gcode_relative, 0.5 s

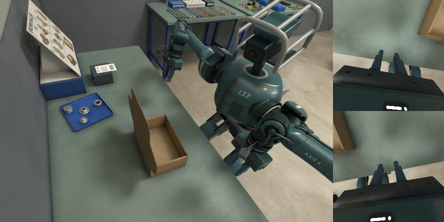R 291 -273 161, 21 1 -98, 0 -100 -1, 30. L 291 269 160, 21 0 -98, -1 -100 0, 30. Base. Camera 673 428 717, -35 -61 -71, -90 42 9

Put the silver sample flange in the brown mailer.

M100 (base) -5.0 -21.7 2.7
